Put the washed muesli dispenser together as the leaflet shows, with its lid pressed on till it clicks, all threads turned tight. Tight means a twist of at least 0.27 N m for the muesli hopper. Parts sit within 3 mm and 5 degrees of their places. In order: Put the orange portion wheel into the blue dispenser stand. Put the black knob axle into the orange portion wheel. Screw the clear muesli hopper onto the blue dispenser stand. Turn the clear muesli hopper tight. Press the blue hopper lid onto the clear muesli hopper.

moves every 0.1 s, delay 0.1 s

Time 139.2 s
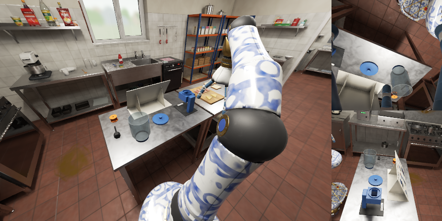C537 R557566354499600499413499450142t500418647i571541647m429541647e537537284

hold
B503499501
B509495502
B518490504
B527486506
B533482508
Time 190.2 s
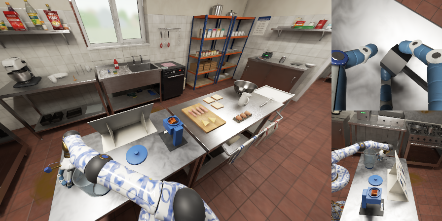C537 R370670310495581442447547571041t500475646i527514647m474513647e439606300

R499501501t500504497i488495495m511496495
R499501502t500504498i489496496
hold
R500499500m510498497
R501496500
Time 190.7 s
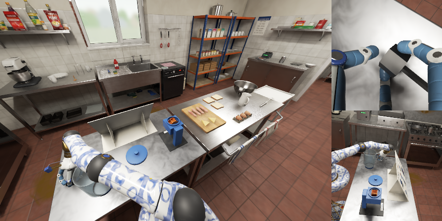C537 R370670311495581442447547571036t500478644i527511646m475511645e440608302

R501493500
R500487500
R500482500
R500478500
R500479500
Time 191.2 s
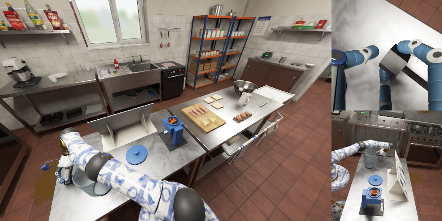C537 R370664311495581442447547571036t500478644i526511646m475510645e440605301

R501488500
R501495500
R500499500
hold
hold
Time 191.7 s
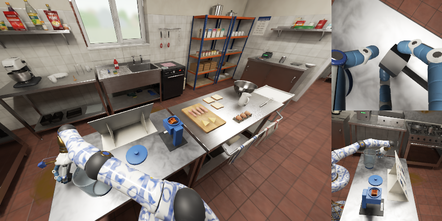C537 R370660311495581442447547571036t500478644i526511646m475510645e441603301

R501498500500501500500
R504492503501504498500
R509483508503507496500
R516470514505513494500
R522458518506518492500
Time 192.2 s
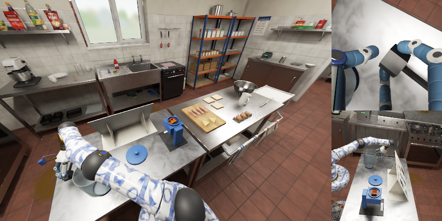C537 R373654313493583445456547576036t500478644i526511646m475510645e441598299

R526451521507521490500
R527449523508523489500
R528447524509523488500
R528447524509523488500
R528447524508524488500
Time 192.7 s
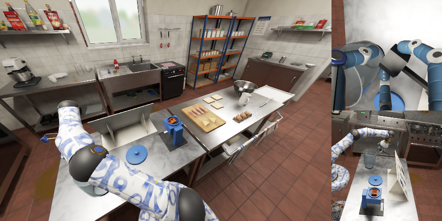C537 R388624328490592463505537593036t500478644i526511646m475510645e449574290

R528448524508523488500
R528449525508523489500
R529452526508524490500
R533463529508524491500
R538474533508525493500
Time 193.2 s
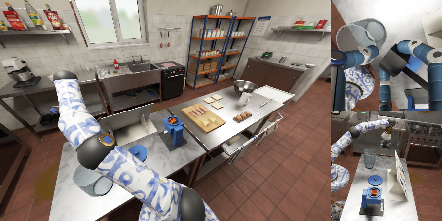C537 R403600341494598479547521586036t500478644i526511646m475510645e455568295

R543486537509525495500e512485497
R546494540509525497500
R548498542509525497500
R547500542509525497500
R548500542510526497500
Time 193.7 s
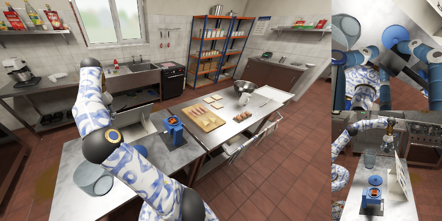C537 R427595362495600497583506555036t500478644i526511646m475510645e460562295

R548499542510525497500
R548499543510525497500
R547500544510526497500
R547500542510525498500
R547501542511525500500
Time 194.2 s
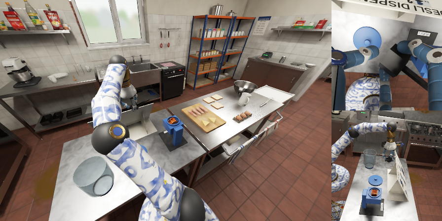C537 R453595386502599514599496510036t500478644i526511646m475510645e462562301

R547504542511525503500
R546509541511524504500
R544518540512523506500
R543525538513524507500
R541529537513523508500
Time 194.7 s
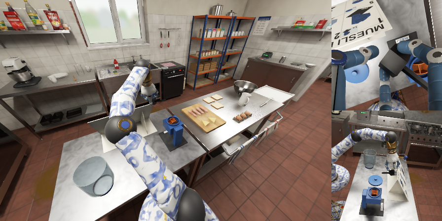C537 R481603411505594533591510460036t500478644i526511646m475510645e465567314

R540532536512523508500
R541534536512523509500
R538534535512522508500
R527532530511519506500
R513531523509515505500
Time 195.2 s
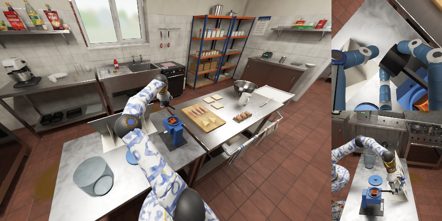C537 R500620430508587549564533431036t500478644i526511646m475510645e466576324

R496527511505509503500
R483525502503503501500
R478522495
R480518492
R486513493500501500500
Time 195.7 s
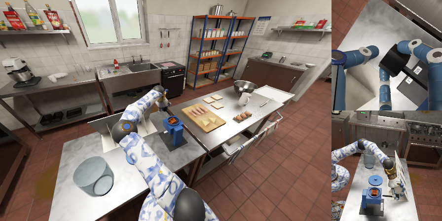C537 R495632432509584553558539428036t500478644i526511646m475510645e461582323

R491508495
R495504497
hold
hold
hold
R501499499500499500500
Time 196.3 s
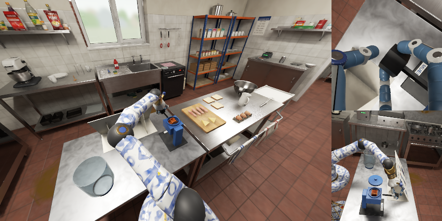C537 R491635430510584553557539428036t500478644i526511646m475510645e458584320

R502499498499499500500
R502499496499499500500
R502500495
R503500495
R503499495
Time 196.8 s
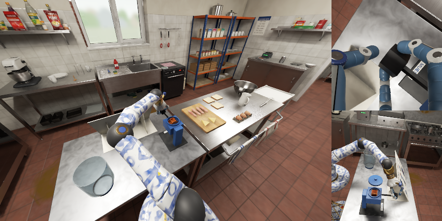C537 R492635428509585552558538428036t500478644i526511646m475510645e458582319

R503499495
R503499495
R503500495
R503500495
R503499495498501498500
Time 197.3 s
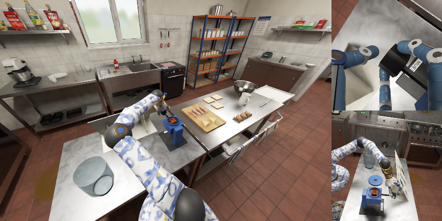C537 R494635425509585552558538428036t500478644i526511646m475510645e457581317

R503499495496502497500
R502500496495503497500
R502500496494503497500
R503500496494502496500
R503500495495502496500
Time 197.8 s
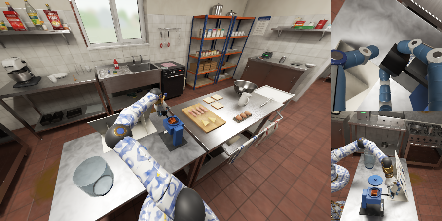C537 R495635423515588545557529423036t500478644i526511646m475510645e457583318

R503500495495503497500
R503500495495503497500
R503500496495502497500
R502500496495502497500
R502500496495503496500
